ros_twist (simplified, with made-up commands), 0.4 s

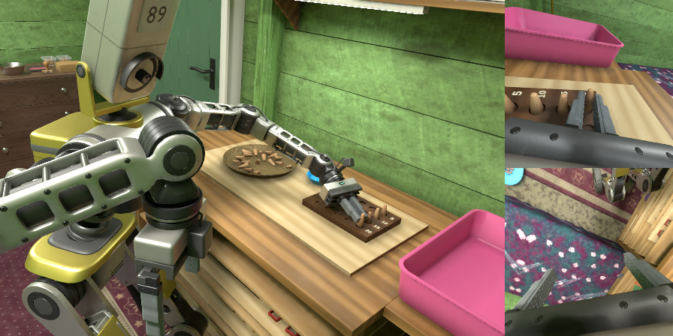R 318 -347 254, 0 0 -100, 0 100 0, 110. L 597 260 60, 62 -71 -33, -76 -65 -2, 15. Base. Camera 487 -716 636, -18 88 -43, 97 23 6

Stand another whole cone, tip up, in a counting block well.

right_twist: {linear: {x: 0.000, y: 0.000, z: 0.000}, angular: {x: 0.00, y: 0.00, z: 0.00}}
right_gripper: {position: 0.110}
left_twist: {linear: {x: 0.000, y: -0.001, z: -0.019}, angular: {x: 0.02, y: -0.01, z: 0.00}}
left_gripper: {position: 0.005}
cmd_vel: {linear: {x: 0.000, y: 0.000}, angular: {z: 0.000}}
